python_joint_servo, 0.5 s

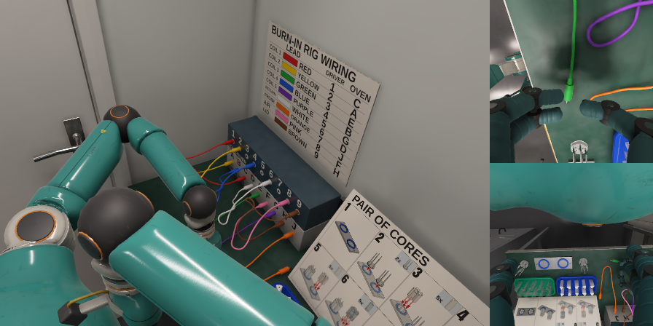R joints 156 56 -55 124 147 -98 26, 198 -63 326, 1 0 -100, 0 100 0, 126, tips 0 -75 146, 12 74 147, -12 74 147. L joints 116 75 -82 132 99 -75 -109, 383 140 49, -3 -11 -99, 98 -19 -1, 17, tips 0 18 129, 12 -16 130, -12 -17 131. Torso joints 367. Base. Camera 169 -317 840, 43 63 -64, 85 -52 6
right.servo_j([2.716, 0.977, -0.951, 2.163, 2.559, -1.713, 0.448])
right.gripper.move(0.126)
right.move_thumb(0.000, -0.075, 0.146)
right.move_index(0.012, 0.074, 0.147)
right.move_middle(-0.012, 0.074, 0.147)
left.servo_j([2.024, 1.306, -1.433, 2.302, 1.729, -1.302, -1.903])
left.gripper.move(0.017)
left.move_thumb(0.000, 0.018, 0.129)
left.move_index(0.012, -0.016, 0.130)
left.move_middle(-0.012, -0.017, 0.131)
torso.move(0.367)
base.move(0.000, 0.000, 0.000)

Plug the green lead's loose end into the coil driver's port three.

left.servo_j([2.010, 1.270, -1.439, 2.297, 1.706, -1.293, -1.900])
